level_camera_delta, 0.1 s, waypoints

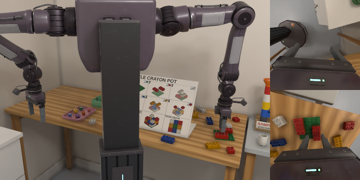R 447 604 1238, 0 100 0, -13 0 -99, 42. L -473 528 1203, 0 100 0, -70 0 71, 110. Base. Camera 663, 0 31 95, 100 -1 0

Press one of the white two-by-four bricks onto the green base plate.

R499483526500482500522 L500500500500501500500 B500499500
